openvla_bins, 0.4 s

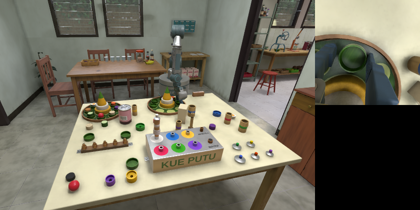R 220 -14 1518, 26 88 40, 24 34 -91, 75. Base. Camera 694, 1 -89 -45

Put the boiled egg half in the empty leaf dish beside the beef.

148 110 105 126 125 129 212 128 128 128
